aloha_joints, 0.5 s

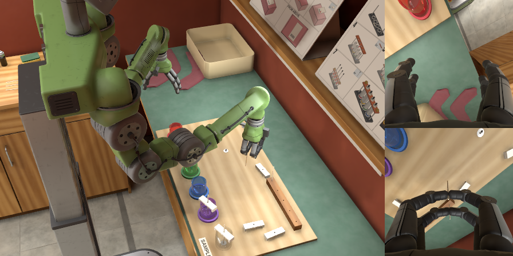R joints -20 15 49 42 131 134 106, 562 -20 146, 0 0 -100, 71 71 0, 0, tips 18 -8 130, 18 6 130, -18 6 130, -18 -6 129. L joints 47 -26 80 57 123 145 46, 344 475 162, 0 0 -100, -87 50 0, 126, tips 18 74 147, 18 -74 146, -18 -74 147, -18 74 147. Torso joints 831. Base. Camera 13 -1109 1301, 21 73 -65, 96 -30 -2
[0.812, -0.457, 1.402, 0.998, 2.138, 2.526, 0.800, 1.00, 0.018, 0.074, 0.147, 0.018, -0.074, 0.146, -0.018, -0.074, 0.147, -0.018, 0.074, 0.147, -0.351, 0.253, 0.851, 0.738, 2.281, 2.332, 1.844, 0.00, 0.018, -0.008, 0.130, 0.018, 0.006, 0.130, -0.018, 0.006, 0.130, -0.018, -0.006, 0.129, 0.831, 0.000, 0.000, 0.000]

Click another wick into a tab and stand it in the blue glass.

[0.812, -0.458, 1.403, 0.999, 2.139, 2.527, 0.800, 1.00, 0.018, 0.074, 0.147, 0.018, -0.074, 0.146, -0.018, -0.074, 0.147, -0.018, 0.074, 0.147, -0.577, 0.522, 0.584, 0.669, 2.354, 2.217, 2.145, 0.00, 0.018, -0.003, 0.127, 0.018, -0.003, 0.125, -0.018, -0.003, 0.125, -0.018, 0.003, 0.125, 0.831, 0.000, 0.000, 0.000]
